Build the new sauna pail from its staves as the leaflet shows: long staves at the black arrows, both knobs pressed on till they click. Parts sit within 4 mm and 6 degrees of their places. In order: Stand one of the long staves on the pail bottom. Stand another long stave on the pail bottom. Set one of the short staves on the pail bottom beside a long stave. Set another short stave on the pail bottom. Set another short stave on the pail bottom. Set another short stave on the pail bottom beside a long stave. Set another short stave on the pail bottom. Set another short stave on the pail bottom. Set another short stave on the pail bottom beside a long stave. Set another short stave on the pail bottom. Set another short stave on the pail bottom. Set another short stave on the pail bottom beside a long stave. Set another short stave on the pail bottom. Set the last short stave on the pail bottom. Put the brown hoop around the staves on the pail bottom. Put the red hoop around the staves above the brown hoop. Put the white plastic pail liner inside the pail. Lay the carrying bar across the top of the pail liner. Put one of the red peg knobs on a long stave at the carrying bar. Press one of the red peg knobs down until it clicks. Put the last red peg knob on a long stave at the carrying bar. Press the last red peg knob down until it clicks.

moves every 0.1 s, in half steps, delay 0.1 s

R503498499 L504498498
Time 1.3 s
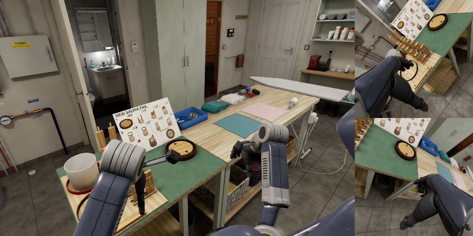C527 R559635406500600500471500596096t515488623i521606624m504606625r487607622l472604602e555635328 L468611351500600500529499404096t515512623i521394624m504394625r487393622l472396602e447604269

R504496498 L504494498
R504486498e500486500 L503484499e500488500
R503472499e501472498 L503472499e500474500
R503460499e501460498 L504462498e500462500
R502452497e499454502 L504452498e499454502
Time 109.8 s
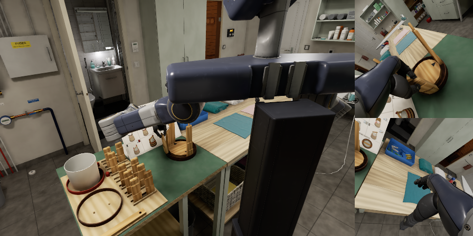C527 R598605505500600500462500593096t515488623i521606624m504606625r487607622l472604602e664592442 L472652497517598509412519457002t515466624i517444626m506455563r490458556l478458551e438588409

L518500509
L517502511501500498500
L510506506
L505506503
L500504500
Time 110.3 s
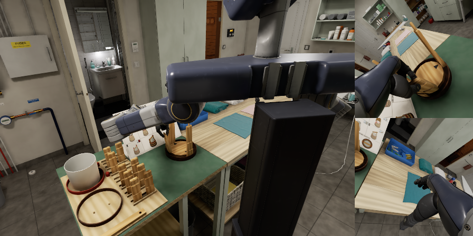C527 R598605506500600500462500593096t515488623i521606624m504606625r487607622l472604602e664592442 L476653500519598510413521456002t515466625i517444626m506455563r490457556l478458551e439590411

L499504497
L496502495
L492500495
L490500494e499494502
L493502493
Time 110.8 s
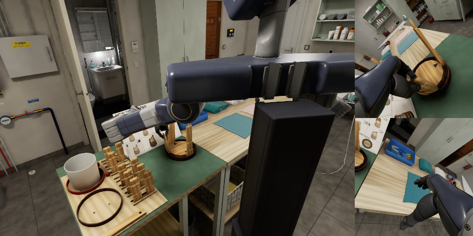C527 R598605505500600500462500593096t515488623i521606624m504606625r487607622l472604602e664592442 L475654499519598510413521456002t515466625i517444626m506455563r490457556l478458551e439591411

L498502496499498502500
L507504500497498505500
L517502506495500511500
L524502511492502516500
L529502511491500518500
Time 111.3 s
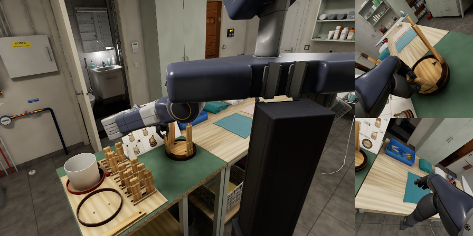C527 R598605505500600500462500593096t515488623i521606624m504606625r487607622l472604602e664592442 L476655500513599507412515455002t515466625i517444626m506455563r490457556l478458551e439589413

L529504511493500519500
L519502507494500513500
hold
hold
hold
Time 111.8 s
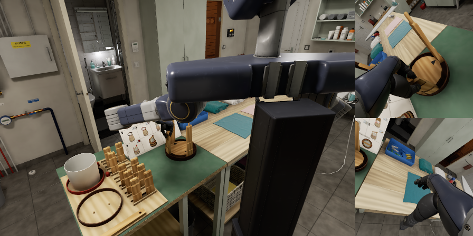C527 R598605506500600500462500593096t515488623i521606624m504606625r487607622l472604602e664592442 L480656502502600501411502454002t515466625i517444626m506455563r490457556l478458551e440584420

hold
L502504497502500501500
L502508497
L502510497502500501500e501500506
L501508498t501493498i500507498
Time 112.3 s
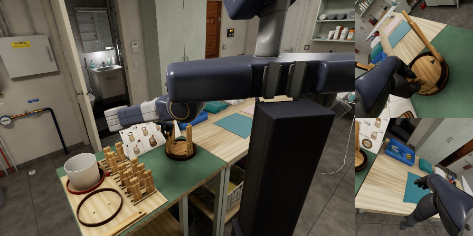C527 R598605505500600500462500593096t515488623i521606624m504606625r487607622l472604602e664592442 L480658502502600502411502454002t515466625i517444626m506455563r490457556l478458551e440585419

Lt500498499i500502499
Lt500501500i500499500
Lt500502500i500498500
Lt500503500i500497500
L501500498t500504500i500496500
Lt500508500i499490500m500500502r500502504l501502503
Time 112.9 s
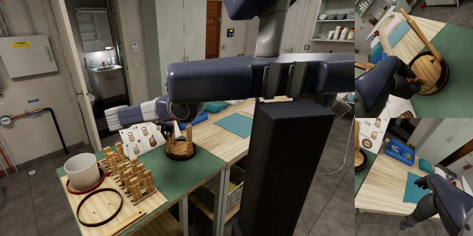C527 R598605505500600500462500593096t515488623i521606624m504606625r487607622l472604602e664592442 L480659502501600503411502454005t515468625i516442626m506455563r490457556l478458551e440584420

Lt500504500i499492500m500501507l501503504
Lm500501505r500502507l500501504
Ll501502503
Lm500501504r500500502l501502503
Lr500500502l501501503
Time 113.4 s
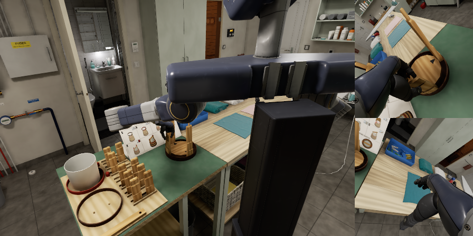C527 R598605505500600500462500593096t515488623i521606624m504606625r487607622l472604602e664592442 L480659502501600503411502454014t515474624i515432626m506456568r490459562l478460555e440584420

L499496497i500500499r500500502l500500502
L499480497m500500502
L498462496500498500500m500499502r500500502l500500501
L486444491500492500500l500500501
L474436486500486500500r500501501e479464473
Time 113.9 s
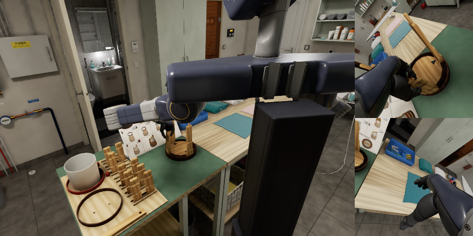C527 R598605506500600500462500593096t515488623i521606624m504606625r487607622l472604602e664592442 L480656502501600503411502454014t515474624i516433625m506457573r490459565l479461558e439582419

L453450480498476499500e479464463
L438472475497468498500e481474455
L432486473497464498500e485486453
L431492475497464498500e488490455
L431494475497464498500e491492454
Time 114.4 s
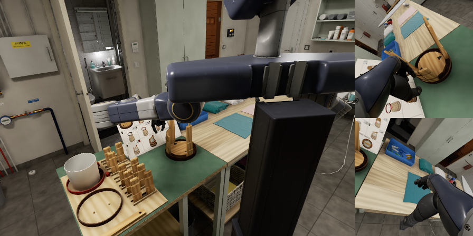C527 R598605505500600500462500593096t515488623i521606624m504606625r487607622l472604602e664592442 L466644497502600501426502433014t515474624i515432625m506457574r490460566l478461559e433574407

L431494475497464498500e493490455
L432494473498464496500e495488456
L432494473499466497500e496486462
L432494473498466499500
L432494473497464498500
